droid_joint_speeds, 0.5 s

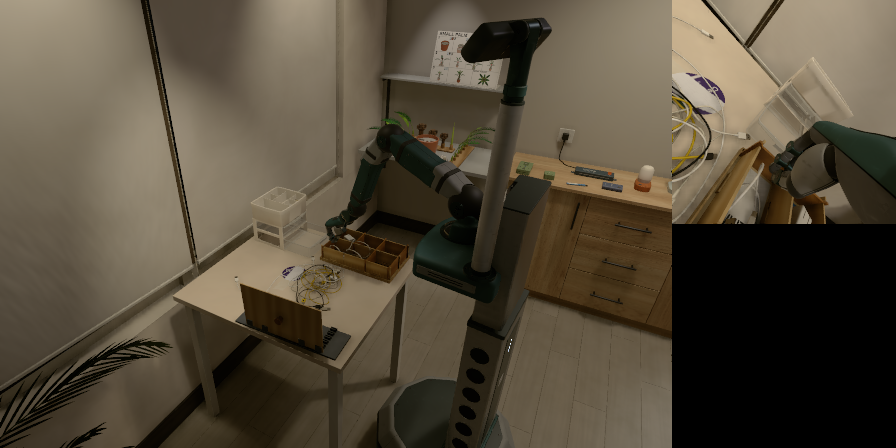R joints 12 62 99 -21 -12, 640 -114 97, 3 -14 -99, 100 -4 4, 0, tips 16 44 122, 25 51 126, 5 50 125. Torso joints 756. Base. Camera -329 1239 1151, 50 -70 -51, -82 -58 0

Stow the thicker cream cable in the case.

[0.05, -0.21, 0.23, 0.10, -0.26, 0.85, 0.001, -0.031, 0.002, 0.004, 0.028, 0.003, -0.001, 0.028, 0.002, 0.000, 0.000, 0.000, 0.000]
